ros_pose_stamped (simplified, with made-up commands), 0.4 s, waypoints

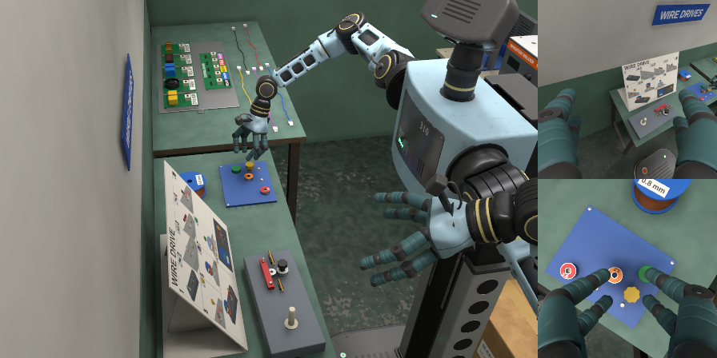R 416 -490 93, 32 21 -92, 56 -83 0, 38, tips 18 -27 131, 19 28 131, -19 26 131, -19 -26 131. L 328 330 511, 74 -44 -51, -45 -89 10, 112, tips 19 66 131, 19 -66 131, -19 -66 131, -19 66 131. Base. Camera 596 837 1056, -15 -77 -62, -98 18 1
right_pose: {position: {x: 0.4164, y: -0.4903, z: 0.0931}, orientation: {x: -0.938, y: -0.286, z: -0.187, w: 0.055}}
right_gripper: {position: 0.0379}
right_thumb: {thumb_x: 0.0183, thumb_y: -0.0266, thumb_z: 0.1306}
right_index: {index_x: 0.0186, index_y: 0.0275, index_z: 0.1306}
right_middle: {middle_x: -0.0186, middle_y: 0.0265, middle_z: 0.1312}
right_ring: {ring_x: -0.0186, ring_y: -0.0262, ring_z: 0.1306}
left_pose: {position: {x: 0.3277, y: 0.3300, z: 0.5110}, orientation: {x: 0.850, y: -0.180, z: 0.469, w: 0.157}}
left_gripper: {position: 0.1117}
left_thumb: {thumb_x: 0.0186, thumb_y: 0.0661, thumb_z: 0.1310}
left_index: {index_x: 0.0186, index_y: -0.0661, index_z: 0.1310}
left_middle: {middle_x: -0.0186, middle_y: -0.0661, middle_z: 0.1310}
left_ring: {ring_x: -0.0186, ring_y: 0.0662, ring_z: 0.1310}
base: {forward: 0.0000, left: 0.0000, turn_left: 0.000}

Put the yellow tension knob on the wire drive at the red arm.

right_pose: {position: {x: 0.4165, y: -0.4988, z: 0.0801}, orientation: {x: -0.939, y: -0.278, z: -0.196, w: 0.058}}
right_gripper: {position: 0.0381}
right_index: {index_x: 0.0186, index_y: 0.0276, index_z: 0.1305}
right_middle: {middle_x: -0.0186, middle_y: 0.0268, middle_z: 0.1313}
right_ring: {ring_x: -0.0186, ring_y: -0.0266, ring_z: 0.1307}
left_pose: {position: {x: 0.3279, y: 0.3301, z: 0.5110}, orientation: {x: 0.850, y: -0.180, z: 0.469, w: 0.157}}
base: {forward: 0.0000, left: -0.0002, turn_left: 0.000}
